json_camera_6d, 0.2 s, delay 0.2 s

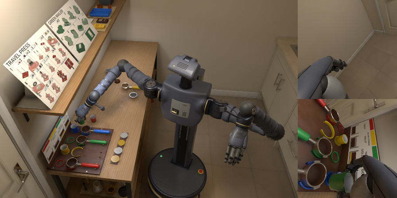R -503 147 1811, -40 51 76, -51 57 -64, 43, tips 16 17 124, 24 75 125, 7 75 125, -10 42 56, -22 41 51. L 385 249 1157, 1 75 66, 43 -60 67, 96, tips 15 12 123, 21 -106 124, 4 -106 125, -13 -107 122, -28 -104 102. Base. Camera 1440, -1 -75 -66
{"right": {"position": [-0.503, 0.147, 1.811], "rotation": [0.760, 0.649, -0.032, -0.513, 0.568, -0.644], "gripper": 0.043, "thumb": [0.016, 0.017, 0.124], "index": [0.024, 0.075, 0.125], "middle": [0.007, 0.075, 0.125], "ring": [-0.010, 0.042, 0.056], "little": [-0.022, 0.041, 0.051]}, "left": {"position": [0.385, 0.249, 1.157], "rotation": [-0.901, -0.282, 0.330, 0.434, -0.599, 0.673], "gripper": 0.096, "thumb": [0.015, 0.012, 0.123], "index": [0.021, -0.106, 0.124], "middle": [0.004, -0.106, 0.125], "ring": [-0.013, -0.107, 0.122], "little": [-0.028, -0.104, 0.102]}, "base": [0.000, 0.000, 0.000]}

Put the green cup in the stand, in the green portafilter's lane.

{"right": {"position": [-0.503, 0.146, 1.812], "rotation": [0.760, 0.649, -0.033, -0.512, 0.567, -0.645], "gripper": 0.028, "thumb": [0.016, 0.030, 0.122], "index": [0.023, 0.069, 0.124], "middle": [0.006, 0.069, 0.123], "ring": [-0.010, 0.042, 0.056], "little": [-0.021, 0.041, 0.052]}, "left": {"position": [0.384, 0.249, 1.157], "rotation": [-0.901, -0.281, 0.331, 0.434, -0.599, 0.673], "gripper": 0.096, "thumb": [0.015, 0.012, 0.123], "index": [0.021, -0.106, 0.124], "middle": [0.004, -0.106, 0.125], "ring": [-0.013, -0.107, 0.122], "little": [-0.028, -0.104, 0.102]}, "base": [0.000, 0.000, 0.140]}
